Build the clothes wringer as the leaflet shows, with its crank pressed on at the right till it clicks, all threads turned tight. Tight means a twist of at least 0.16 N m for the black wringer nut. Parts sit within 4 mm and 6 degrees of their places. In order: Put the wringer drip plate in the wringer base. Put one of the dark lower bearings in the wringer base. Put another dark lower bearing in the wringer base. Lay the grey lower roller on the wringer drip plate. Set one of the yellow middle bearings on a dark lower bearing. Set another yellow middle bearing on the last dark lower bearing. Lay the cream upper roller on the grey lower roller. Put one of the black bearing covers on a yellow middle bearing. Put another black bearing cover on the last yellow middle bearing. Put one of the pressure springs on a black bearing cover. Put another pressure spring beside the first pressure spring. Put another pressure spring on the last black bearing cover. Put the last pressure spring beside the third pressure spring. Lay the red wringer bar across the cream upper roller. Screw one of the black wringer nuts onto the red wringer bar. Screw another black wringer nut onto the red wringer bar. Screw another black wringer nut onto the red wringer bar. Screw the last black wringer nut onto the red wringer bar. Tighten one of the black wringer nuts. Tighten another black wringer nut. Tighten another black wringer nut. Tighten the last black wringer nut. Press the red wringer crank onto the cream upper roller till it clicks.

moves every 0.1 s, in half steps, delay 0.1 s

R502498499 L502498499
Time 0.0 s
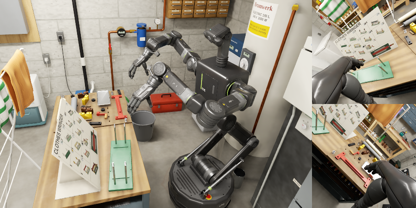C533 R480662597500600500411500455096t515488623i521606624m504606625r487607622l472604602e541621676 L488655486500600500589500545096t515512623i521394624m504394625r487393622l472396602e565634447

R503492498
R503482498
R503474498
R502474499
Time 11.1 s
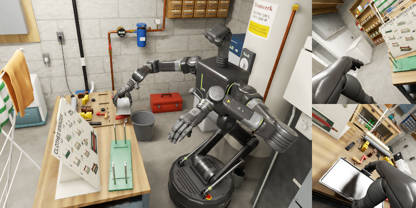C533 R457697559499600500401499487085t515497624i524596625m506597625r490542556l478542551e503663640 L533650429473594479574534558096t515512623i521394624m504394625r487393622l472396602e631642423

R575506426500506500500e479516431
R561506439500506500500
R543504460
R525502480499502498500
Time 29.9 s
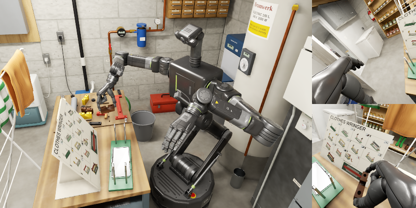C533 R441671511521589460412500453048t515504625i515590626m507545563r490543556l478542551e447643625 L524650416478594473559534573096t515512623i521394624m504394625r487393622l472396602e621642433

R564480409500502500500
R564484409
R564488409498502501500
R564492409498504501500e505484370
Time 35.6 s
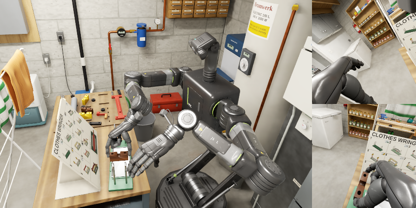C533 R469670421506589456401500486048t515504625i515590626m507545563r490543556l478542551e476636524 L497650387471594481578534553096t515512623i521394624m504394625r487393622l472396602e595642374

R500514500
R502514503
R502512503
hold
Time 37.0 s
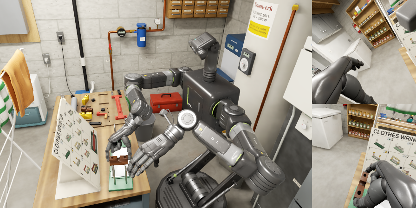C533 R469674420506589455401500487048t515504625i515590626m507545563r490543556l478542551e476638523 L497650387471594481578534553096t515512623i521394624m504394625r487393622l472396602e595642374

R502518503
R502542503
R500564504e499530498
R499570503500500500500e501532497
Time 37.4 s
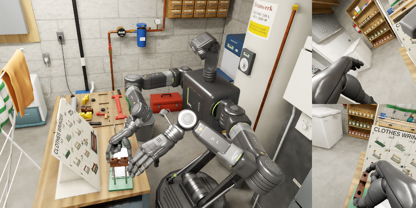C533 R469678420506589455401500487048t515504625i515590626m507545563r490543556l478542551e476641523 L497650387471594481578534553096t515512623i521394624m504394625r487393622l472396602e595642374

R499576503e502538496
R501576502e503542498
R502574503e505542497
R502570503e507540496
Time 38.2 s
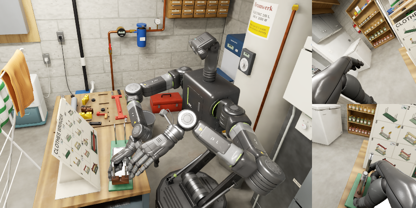C533 R469706420506589455401500487048t515504625i515590626m507545563r490543556l478542551e477655522 L497650387471594481578534553096t515512623i521394624m504394625r487393622l472396602e595642374

Rt500499500i500501500
R499498503t500498500i500502500
Rt500498500i500502500
Rt500494500i500506500m500500502r500499501l500499501
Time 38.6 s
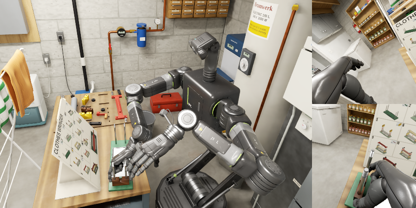C533 R469707420506589455401500487052t515502625i515592625m507545563r490543556l478542551e477656522 L497650387471594481578534553096t515512623i521394624m504394625r487393622l472396602e595642374

Ri500506500m500499506r500499502l501498503
Rr500498506l500498505
Rm500500506r500499504
R500486504t501499500m500500506r500497504
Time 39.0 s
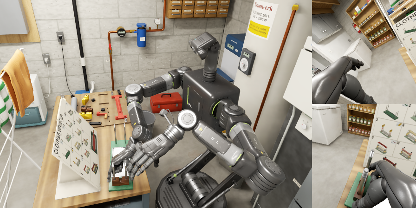C533 R469707420506589455401500487060t515496625i515599625m507544568r490541560l478539555e477656523 L497650387471594481578534553096t515512623i521394624m504394625r487393622l472396602e595642374

R499464505r500498503l501500502
R491452520t500499500r500499503
R480452545500502500500m500500501r500500502l501500502
R466458570500504500500r500500502l500500502e471472560
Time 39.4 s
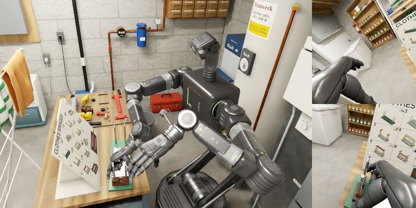C533 R468701421506589455401500487061t515495624i515599625m507544573r490539563l479539557e476653524 L497650387471594481578534553096t515512623i521394624m504394625r487393622l472396602e595642374

R455458588500506500500r500501502e469472580
R452458595500506500500e473474589
R452456597500506500500m500500501l500500501e478476591
R453458596500506500500e484476592
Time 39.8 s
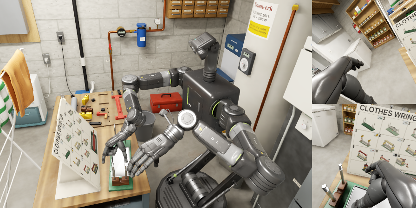C533 R460693437504589455400500491062t515495624i515599625m507544574r490540566l478539559e470648540 L497650387471594481578534552096t515512623i521394624m504394625r487393622l472396602e595642374

R452458597500506500500e489478593
R451458596502506499500e495478592
R450458598502506499500e501480591
R452456597500506500500e507480589
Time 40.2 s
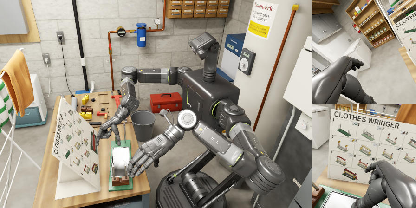C533 R449685457502589455400500496062t515495624i515599625m507544575r490540566l478539560e467643559 L497650387471594481578534553096t515512623i521394624m504394625r487393622l472396602e595642374

R452458597500506500500e512482589
R457464587e514484573
R461470575500504500500
R469478561500504500500
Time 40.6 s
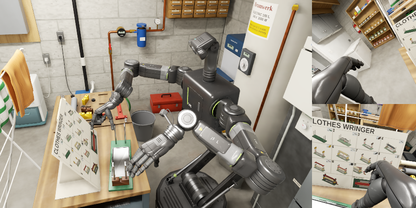C533 R439677476500589455400500499062t515495624i515599625m507544575r490540566l478539560e469640577 L497650387472594481578534552096t515512623i521394624m504394625r487393622l472396602e595642374

R475490548
R475500551500504500500
R466510567500504500500
R457514587500506500500e527504563
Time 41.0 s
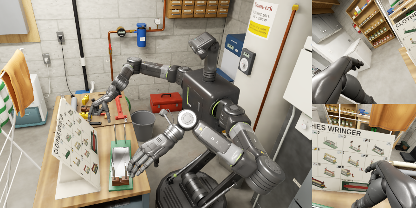C533 R433675487499589455400500502062t515495624i515599625m507544575r490540566l478539560e472640587 L497650387471594481578534553096t515512623i521394624m504394625r487393622l472396602e595642374

R451518600500506500500
R449518601500506500500
R450524603500506500500
R449522601500506500500
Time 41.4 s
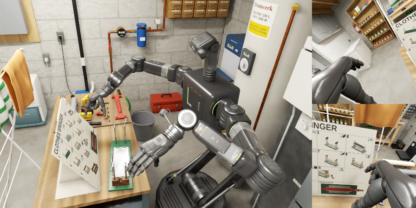C533 R423678506498589455400500506062t515495624i515599625m507544575r490540566l478539560e478642600 L497650387471594481578534552096t515512623i521394624m504394625r487393622l472396602e595642374

R451526600500506500500
R452526597500506500500e528504539
R452530597500506500500e529502536
R449528597501506502500
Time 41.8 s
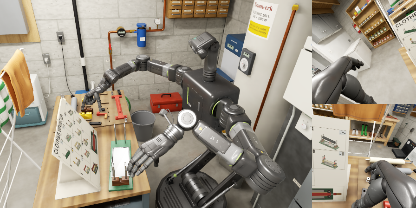C533 R412684527496589455400500510062t515495624i515599625m507544575r490540566l478539560e485644610 L497650387471594481578534552096t515512623i521394624m504394625r487393622l472396602e595642374

R450528598501508502500
R453530596500508500500
R454530594500506500500
R457524583500506500500
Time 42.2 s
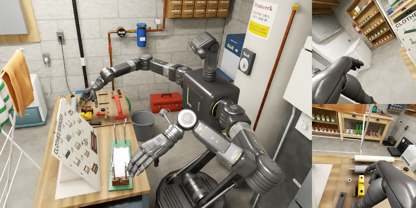C533 R402691546494590456401500514062t515495624i515599625m507544575r490540566l478539560e490645616 L497650387471594481578534552096t515512623i521394624m504394625r487393622l472396602e595642374

R469518561
R482510539
R493502516501502502500
R499498503
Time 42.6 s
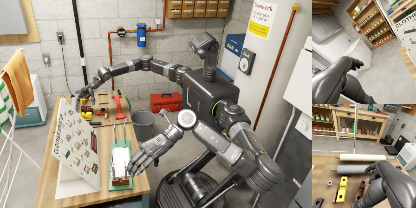C533 R395695560493589456401501517062t515495624i515599625m507544575r490540566l478539560e491647617 L497650387472594481578534552096t515512623i521394624m504394625r487393622l472396602e595642374

hold
hold
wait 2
R502498496
hold
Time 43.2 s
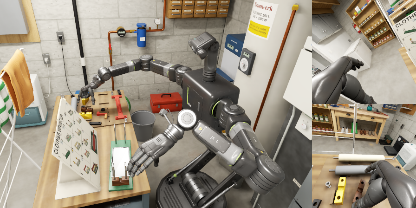C533 R394695560492590456402500518062t515495624i515599625m507544575r490540566l478539560e491647617 L497650387472594481578534552096t515512623i521394624m504394625r487393622l472396602e595642374

hold
hold
R503514501
R504532500
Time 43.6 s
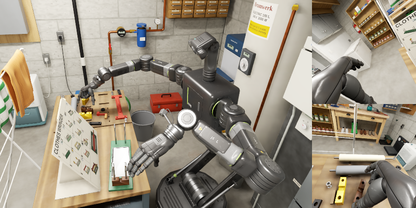C533 R394695560492590456402500518062t515495624i515599625m507544575r490540566l478539560e491647617 L497650387471594481578534552096t515512623i521394624m504394625r487393622l472396602e595642374

R504544500
R503542501t500502500i500497500e495504496
R501536502t500505500i500495500
R502528499i500495500
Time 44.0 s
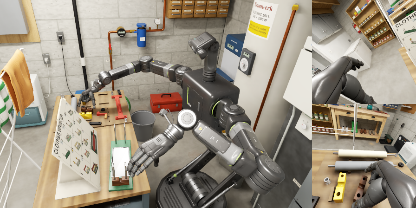C533 R395703560492590456402500518061t515495625i515598625m507544575r490540566l478539560e491649616 L497650387472594481578534552096t515512623i521394624m504394625r487393622l472396602e595642374

R502516499t500504500i500495500
Rt500504500i500495500
Rt500504500i500495500
Rt500504500i500495500
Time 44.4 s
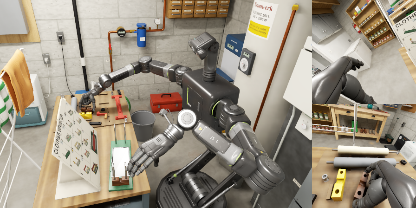C533 R395708560492590456402500518052t515501625i515591625m507544575r490540566l478539560e490650616 L497650387472594481578534552096t515512623i521394624m504394625r487393622l472396602e595642374

Rt500502500i500497500
Rt500508501i500491501m500500497r500500498l501500498
Rt501514500i501486500r500500497
Rt501515500i501486500m500500497l501500497
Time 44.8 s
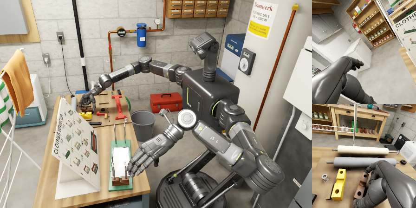C533 R395708560492590456402500518050t515501624i515589625m507544574r490540566l478539559e490650616 L497650387472594481578534552096t515512623i521394624m504394625r487393622l472396602e595642374

Rt501516500i501486500m500500497r500500497
R502484499m500500497r500500497l501500497
R503462498t500515500m500500497r500500497
R515438486500498500500m500500497r500500497l500500498
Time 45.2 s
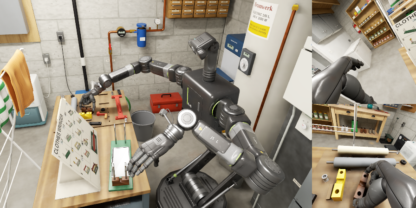C533 R395706560492590456402500518049t515503624i515588626m507544569r490540561l479539555e490649616 L497650387472594481578534552096t515512623i521394624m504394625r487393622l472396602e595642374

R535426465500494500500m500500497r500500497l500500498
R553428444500492500500
R566440432500490500500m500500497r500501498l500501498
R573454423500490500500
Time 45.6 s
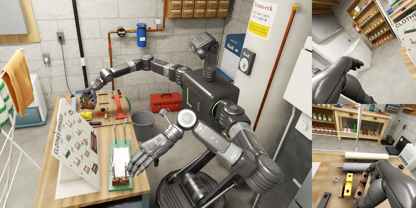C533 R401694554493590456401500515049t515503624i515588626m507544566r491540558l479539553e492646618 L497650387472594481578534552096t515512623i521394624m504394625r487393622l472396602e595642374

R576460421500490500500
R578464420500488500500t501515500m500501498r499501499l500501499e495486496
R577464418499488498500
R578464417499488498500
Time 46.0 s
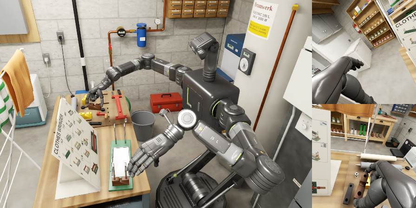C533 R418685536497590456400499506049t515503624i515588626m507544563r490541557l478541552e492643618 L497650387472594481578534552096t515512623i521394624m504394625r487393622l472396602e595642374

R577464418500488500500r500502499l500501499
R577466418500488500500
R577464418499488498500
R576464421499488498500
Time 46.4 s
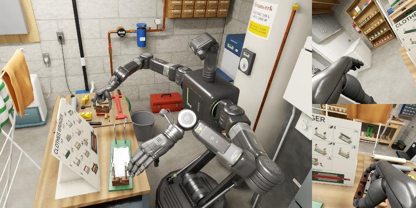C533 R434678519500590456400500498049t515503624i515589626m507545563r490543556l478542551e488642613 L497650387471594481578535552096t515512623i521394624m504394625r487393622l472396602e595642374

R578464420500488500500e466480455
R576466421500490500500e463476447
R574466422500490500500e462474441
R564472433499490498500
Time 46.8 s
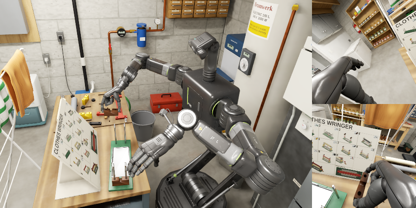C533 R448671504503590456400500492049t515503624i515589626m507545563r490543556l478542551e482639606 L497650387471594481578535552096t515512623i521394624m504394625r487393622l472396602e595642374

R549476449500492500500
R531484470
R516492488500498500500
hold
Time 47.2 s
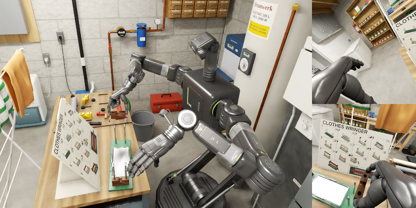C533 R459667492506590456401500487049t515503624i515589626m507545563r490543556l478542551e476636596 L497650387472594481578534553096t515512623i521394624m504394625r487393622l472396602e595642374

hold
hold
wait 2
R499500503
hold
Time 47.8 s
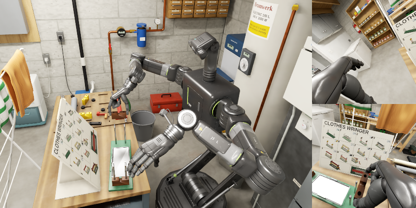C533 R459667492506590456401500486049t515503624i515589626m507545563r490543556l478542551e476636596 L497650387471594481578534553096t515512623i521394624m504394625r487393622l472396602e595642374

R500498504
hold
hold
hold
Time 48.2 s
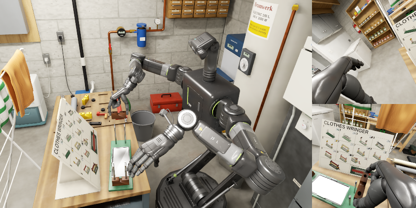C533 R459667493506590456401500486049t515503624i515589626m507545563r490543556l478542551e476636596 L497650387471594481578534553096t515512623i521394624m504394625r487393622l472396602e595642374

R504502484
R506508468
R508516467
R505518478499502498500t502515500
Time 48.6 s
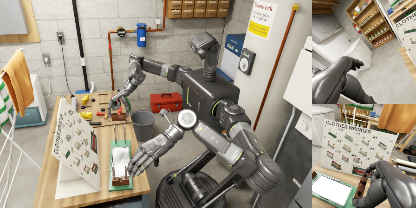C533 R460669488506590456401500486049t515503624i515589626m507545563r490543556l478542551e474636591 L497650387472594481578534553096t515512623i521394624m504394625r487393622l472396602e595642374

R504516491
R503514498
R501512502
R501512502
